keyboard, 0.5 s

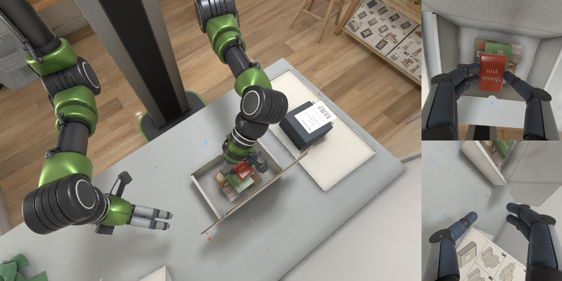R -166 548 20, 63 77 -11, 76 -64 -14, 50, tips 0 -34 145, 12 34 147, -12 33 146. L 51 609 167, 8 99 -11, -79 0 -61, 39, tips 0 28 145, 12 -28 147, -12 -28 146. Base. Camera 1497, -6 92 38, 100 6 0

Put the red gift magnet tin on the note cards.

L> d1 f35 s5 e1 x15
